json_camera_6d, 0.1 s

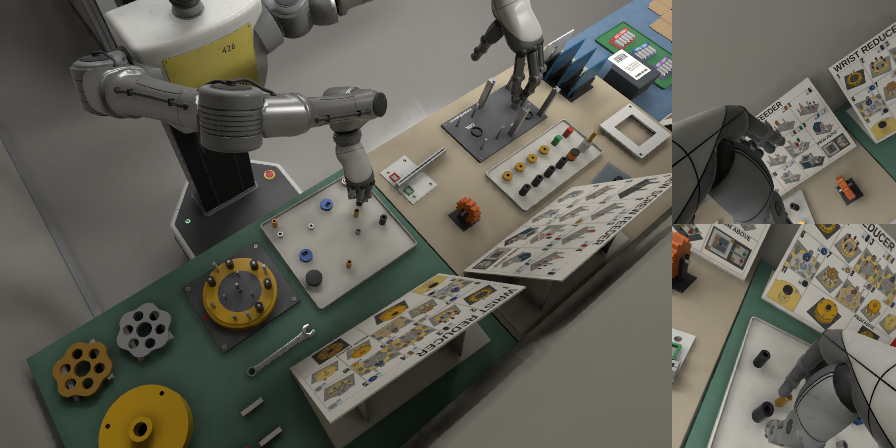R 58 -83 1134, -3 46 88, 34 84 -43, 16, tips 15 28 135, 16 73 136, 7 47 80, -11 44 71. L 308 -286 865, -4 46 89, -60 -72 35, 104, tips 9 10 133, 25 -112 135, 7 -113 135, -11 -113 131. Base. Camera 1025, 4 -46 -88
{"right": {"position": [0.058, -0.083, 1.134], "rotation": [0.940, -0.286, 0.187, 0.340, 0.838, -0.427], "gripper": 0.016, "thumb": [0.015, 0.028, 0.135], "index": [0.016, 0.073, 0.136], "middle": [0.007, 0.047, 0.080], "ring": [-0.011, 0.044, 0.071]}, "left": {"position": [0.308, -0.286, 0.865], "rotation": [-0.799, 0.516, -0.308, -0.599, -0.721, 0.348], "gripper": 0.104, "thumb": [0.009, 0.010, 0.133], "index": [0.025, -0.112, 0.135], "middle": [0.007, -0.113, 0.135], "ring": [-0.011, -0.113, 0.131]}, "base": [0.000, 0.000, 0.000]}

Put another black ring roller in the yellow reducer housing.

{"right": {"position": [0.058, -0.083, 1.134], "rotation": [0.940, -0.285, 0.189, 0.340, 0.838, -0.426], "gripper": 0.016, "thumb": [0.014, 0.028, 0.134], "index": [0.016, 0.073, 0.136], "middle": [0.007, 0.047, 0.080], "ring": [-0.011, 0.044, 0.071]}, "left": {"position": [0.308, -0.287, 0.865], "rotation": [-0.799, 0.516, -0.309, -0.600, -0.721, 0.347], "gripper": 0.104, "thumb": [0.009, 0.010, 0.133], "index": [0.025, -0.112, 0.135], "middle": [0.007, -0.113, 0.135], "ring": [-0.011, -0.113, 0.131]}, "base": [0.000, 0.000, 0.000]}
